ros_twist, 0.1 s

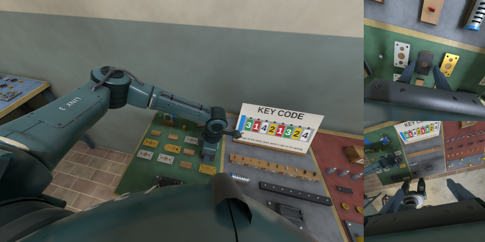R 336 -245 1371, 0 0 -100, 0 -100 0, 110. L 420 -9 880, 0 0 -100, -100 1 0, 46. Base. Head 14 48. Camera 106 19 1410, 65 16 -74, 24 -97 0

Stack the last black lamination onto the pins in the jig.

right_twist: {linear: {x: 0.000, y: 0.000, z: 0.000}, angular: {x: 0.00, y: 0.00, z: 0.00}}
right_gripper: {position: 0.110}
left_twist: {linear: {x: 0.002, y: 0.001, z: -0.036}, angular: {x: 0.00, y: 0.00, z: 0.00}}
left_gripper: {position: 0.046}
cmd_vel: {linear: {x: 0.000, y: 0.000}, angular: {z: 0.00}}
head: {pan: 0.00, tilt: 0.00}
